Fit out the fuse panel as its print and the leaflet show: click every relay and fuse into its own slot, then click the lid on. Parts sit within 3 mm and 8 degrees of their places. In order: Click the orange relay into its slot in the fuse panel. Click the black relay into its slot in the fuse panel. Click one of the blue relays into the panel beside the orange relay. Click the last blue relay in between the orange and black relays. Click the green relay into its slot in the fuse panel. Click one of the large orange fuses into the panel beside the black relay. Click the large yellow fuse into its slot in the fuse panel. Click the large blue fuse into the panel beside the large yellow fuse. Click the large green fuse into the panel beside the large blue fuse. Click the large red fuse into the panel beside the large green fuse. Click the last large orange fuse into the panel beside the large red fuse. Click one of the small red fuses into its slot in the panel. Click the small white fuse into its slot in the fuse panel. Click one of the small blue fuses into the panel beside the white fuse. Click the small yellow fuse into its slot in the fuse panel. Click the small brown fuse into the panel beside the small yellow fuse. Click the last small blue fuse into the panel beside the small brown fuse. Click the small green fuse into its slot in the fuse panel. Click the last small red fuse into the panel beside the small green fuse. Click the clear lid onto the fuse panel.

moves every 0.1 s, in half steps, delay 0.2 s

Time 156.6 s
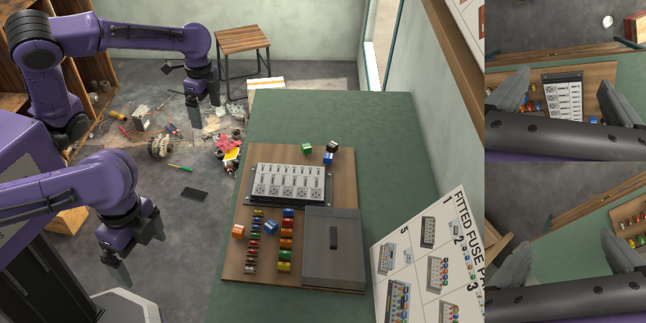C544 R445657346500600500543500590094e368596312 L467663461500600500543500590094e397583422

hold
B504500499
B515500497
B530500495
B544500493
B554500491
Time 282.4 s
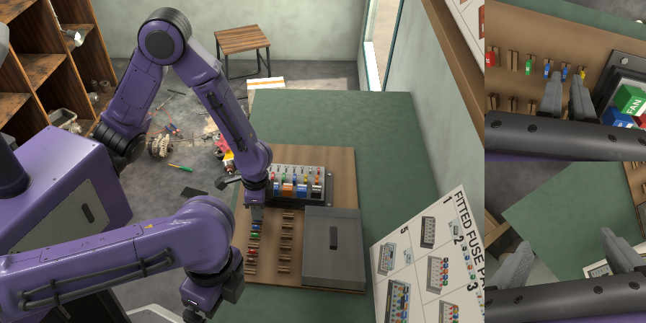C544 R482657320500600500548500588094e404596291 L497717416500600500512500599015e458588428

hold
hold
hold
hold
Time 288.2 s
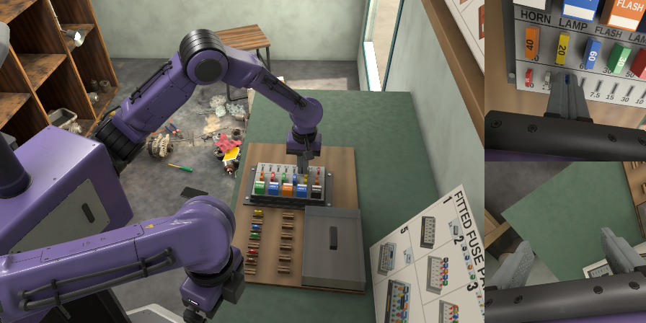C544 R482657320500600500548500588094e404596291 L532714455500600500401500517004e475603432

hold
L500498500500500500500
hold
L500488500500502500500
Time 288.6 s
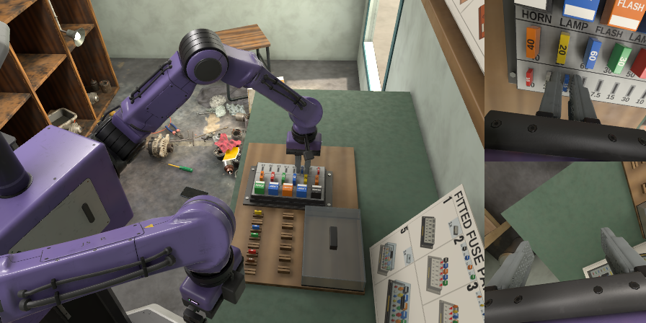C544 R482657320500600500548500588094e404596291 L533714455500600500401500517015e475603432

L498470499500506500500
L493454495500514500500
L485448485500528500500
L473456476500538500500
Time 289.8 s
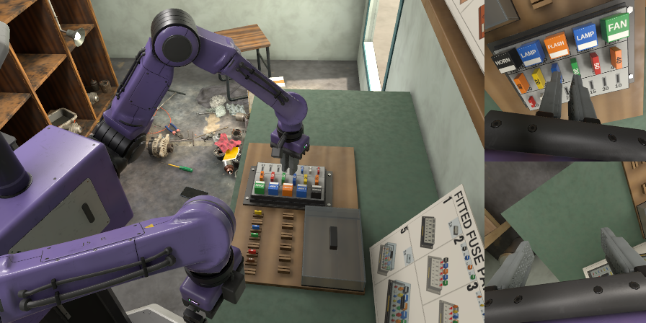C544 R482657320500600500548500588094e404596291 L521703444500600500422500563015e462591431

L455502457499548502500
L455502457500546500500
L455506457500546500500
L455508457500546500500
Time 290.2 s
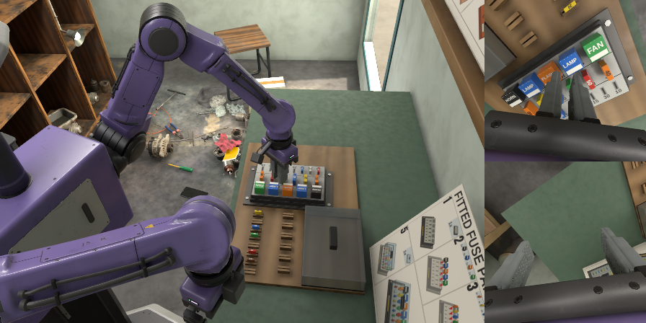C544 R482657320500600500548500588094e404596291 L513703437500600500443500582015e457587431

L454514459499546502500
L458518460499546502500
L460526461499546502500
L465532465500546500500
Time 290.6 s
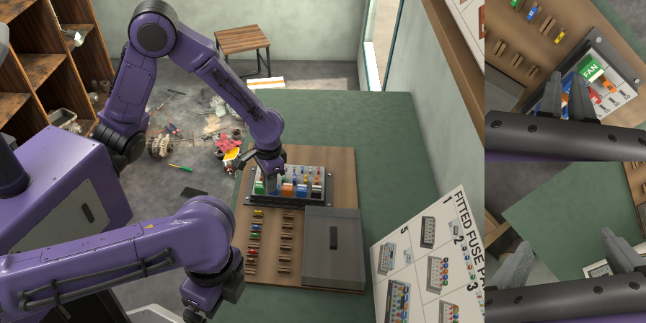C544 R482657320500600500548500588094e404596291 L506705430500600500467500594015e453585431

L468540469500546500500
L475548476500546500500
L481554483499548502500
L491554490498540499500
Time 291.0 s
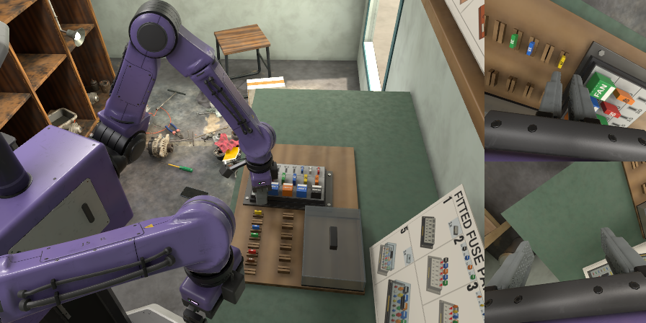C544 R482657320500600500548500588094e404596291 L500711424500600500493500600015e454585430

L495550496
L498538499500510500500
L498522499500504500500
hold
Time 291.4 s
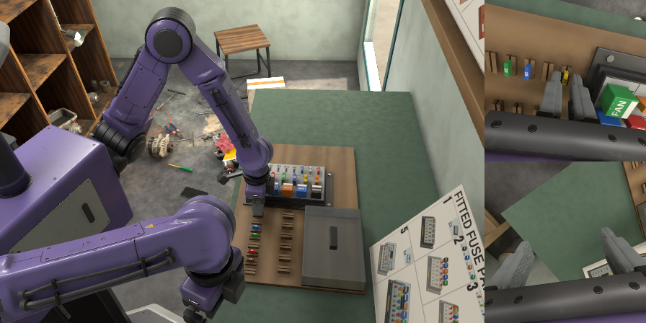C544 R482657320500600500548500588094e404596291 L498720422500600500514500599015e460589431

hold
hold
L500500500500500500485
hold
L500500500
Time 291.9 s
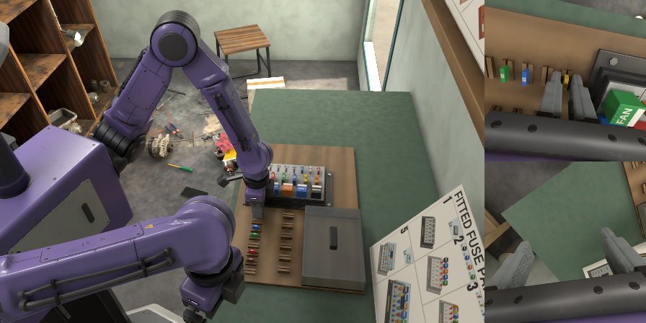C544 R482657320500600500548500588094e404596291 L498721422500600500515500599015e463591431

hold
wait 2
L500496500500498500500
L500476500500496500500
L500456500500490500500e462476512
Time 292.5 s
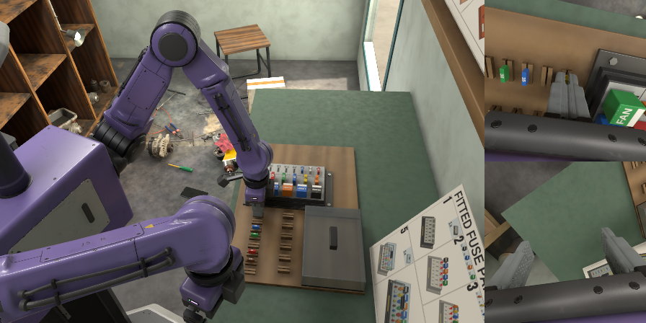C544 R482657320500600500548500588094e404596291 L498721422500600500515500599004e463591431

L503442503500478500500
L505438509500464500500
L511440515500456500500
L517444520500452500500
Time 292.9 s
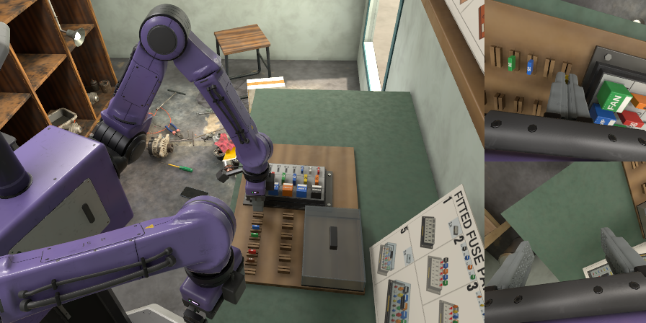C544 R482657320500600500548500588094e404596291 L498714422500600500507500600004e458588432

L525452528500450500500
L530460537502450501500
L534470543502450501500
L540476545500452500500
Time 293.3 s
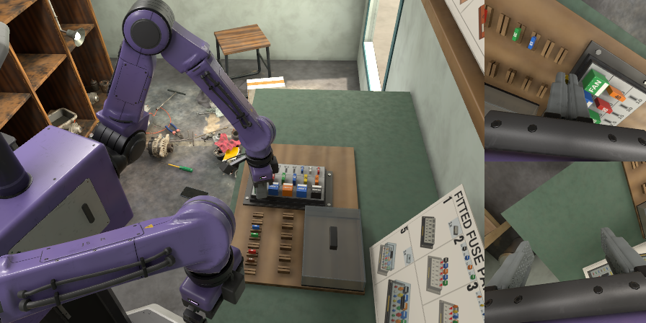C544 R482657320500600500548500588094e404596291 L501705426500600500479501598004e451584431

L541484548500450500500
L541488548500450500500
L540494550500450500500
L540496550500452500500
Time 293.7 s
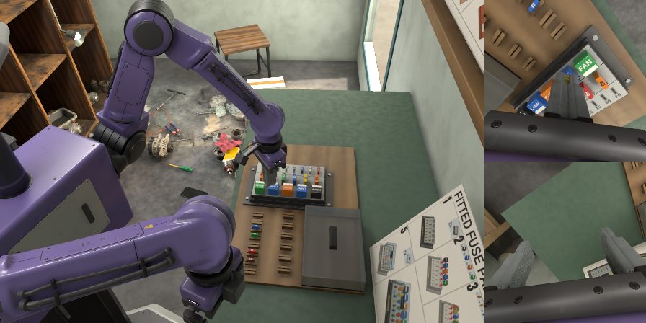C544 R482657320500600500548500588094e404596291 L508701434500600500452500588004e451584431

L540500550500452500500
L540502550500450500500
L542506550500450500500
L542508548501450498500
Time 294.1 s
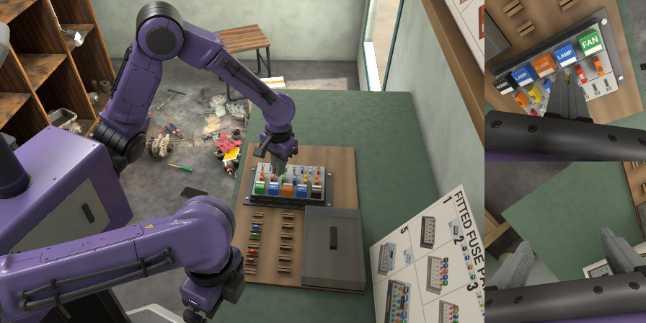C544 R482657320500600500548500588094e404596291 L515701442499600499429500570004e456586431

L541514548501450498500
L538520544501450498500
L535528541502452501500
L528538536500452500500
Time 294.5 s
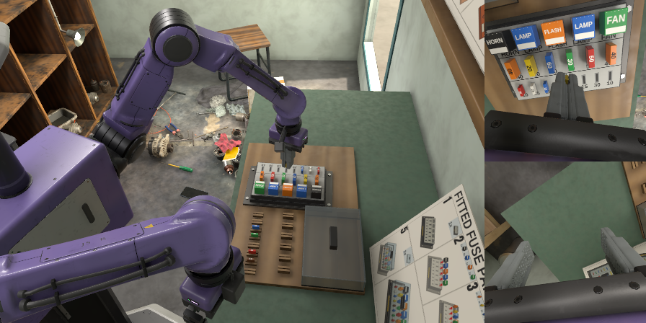C544 R482657320500600500548500588094e404596291 L522702450500600499411500546004e462590431

L520544524500460500500
L512544514501470498500
L504534506
L499522502
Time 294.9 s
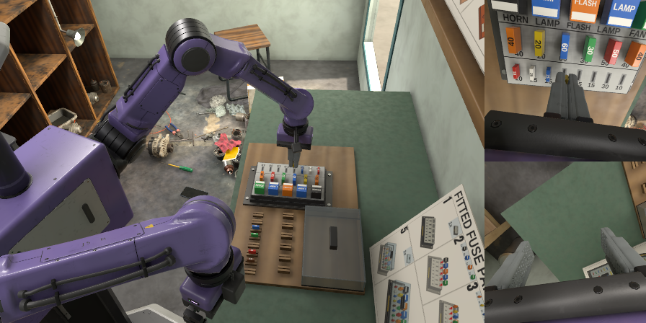C544 R482657320500600500548500588094e404596291 L526709456499600499402500522004e469597432

L498512499
L498512499
L501514498
L500516500
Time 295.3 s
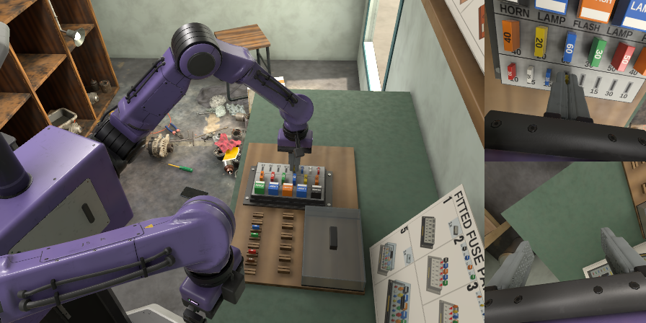C544 R482657320500600500548500588094e404596291 L526713456500600500401500517004e471599432

L500514500
hold
hold
hold
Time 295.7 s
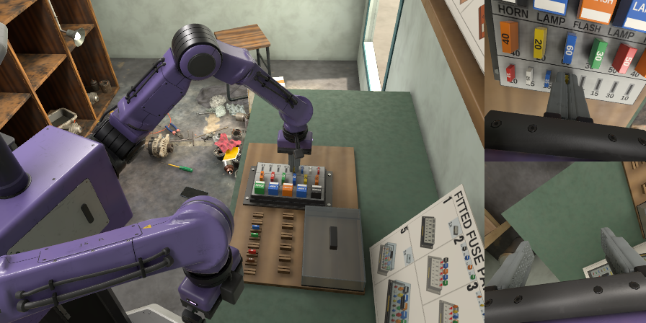C544 R482657320500600500548500588094e404596291 L526714456501600500401501517004e472600432

L500518500
L500524500
L500524500
hold
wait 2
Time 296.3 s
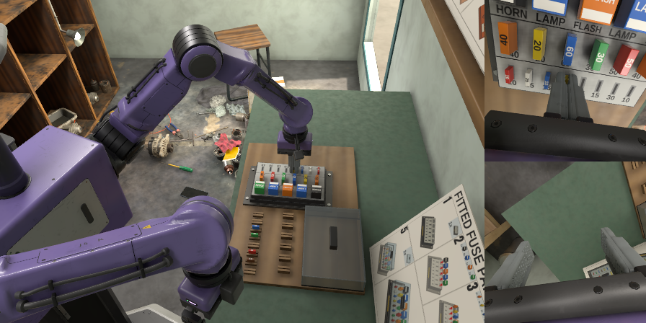C544 R482657320500600500548500588094e404596291 L526714456501600500401501517004e473600432

L500508500
L500500500
L500498500
hold
hold
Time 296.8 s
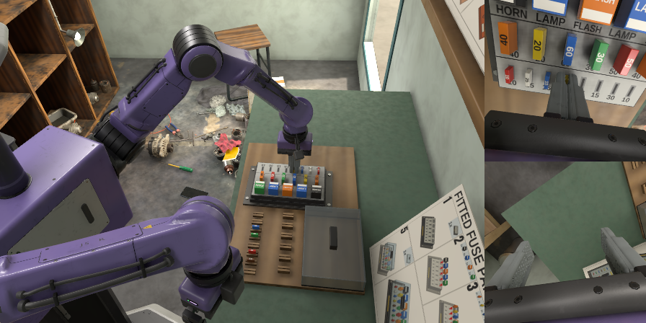C544 R482657320500600500548500588094e404596291 L526714456501600500401501517004e472600432

L500498500
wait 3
L500498500500498500511
hold
hold
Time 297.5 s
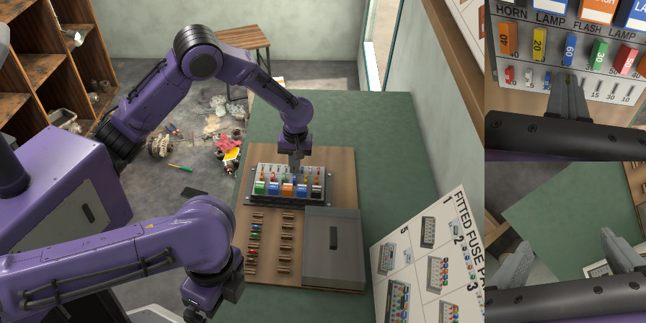C544 R482657320500600500548500588094e404596291 L526714456500600500401500517005e472600432

hold
L500496500500502500500
L498476499500504500500
L497458492500510500500
L487452470500522500500
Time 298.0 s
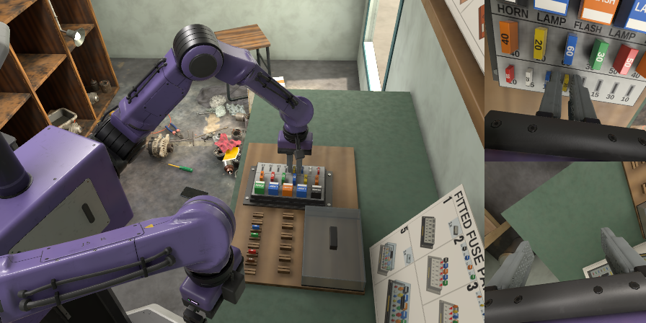C544 R482657320500600500548500588094e404596291 L527714456500600500401500516015e472600432

L473462445500534500500e461462485
L464478426500542500500
L461490418500546500500
L459496417499548502500
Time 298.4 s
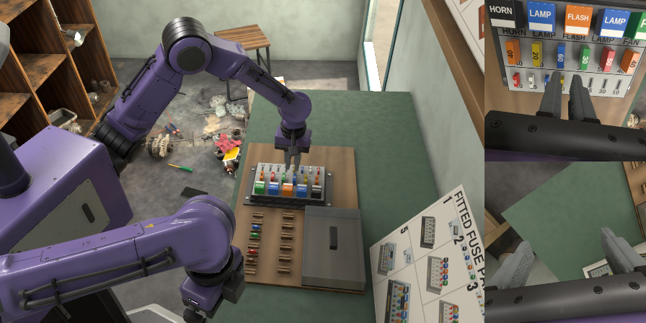C544 R482657320500600500548500588094e404596291 L524707451500600500405500530015e468595430

L461498418499548502500
L460500416500548500500
L460500416500546500500
L460500416500546500500
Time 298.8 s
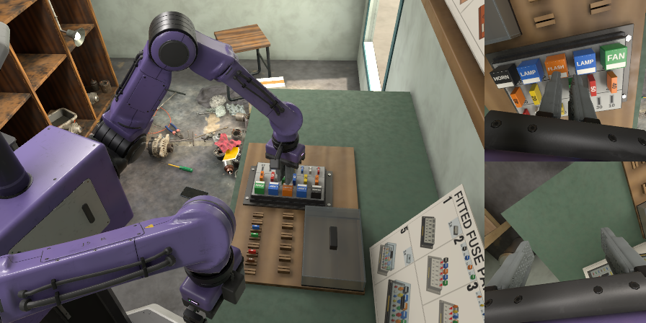C544 R482657320500600500548500588094e404596291 L518706438500600500415500552015e462590426

L460500416499546502500
L460500416499548502500
L460500416499548502500
L460500416500548500500
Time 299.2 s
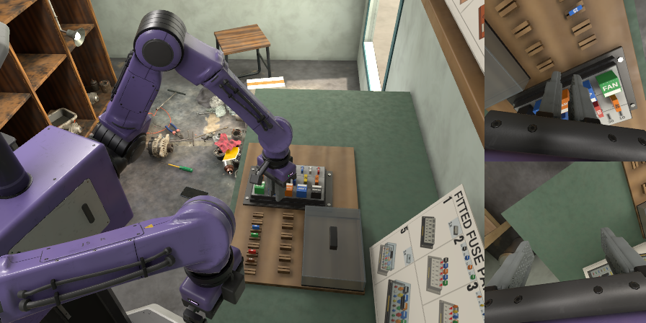C544 R482657320500600500548500588094e404596291 L511706422500600500434500576015e457587421

L459500417498546499500
L459500417498546499500
L460502416497546501500
L460508416499548502500
